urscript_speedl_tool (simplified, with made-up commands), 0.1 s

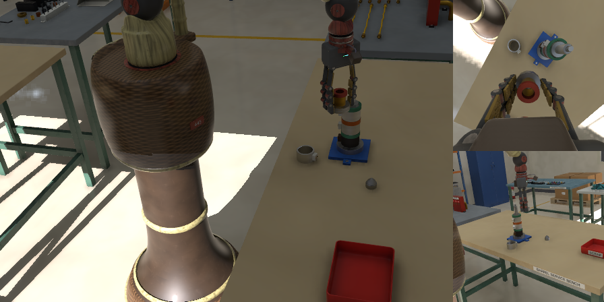R 251 741 1332, 1 100 1, 94 -1 34, 57. Base. Camera 978, -5 55 83, 100 9 0

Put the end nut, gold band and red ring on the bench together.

speedl(in_tool([-0.047, -0.029, 0.227, 0.00, -0.03, 1.37]), a=5)
rq_move(165)
set_base([0.000, 0.000, 0.00])
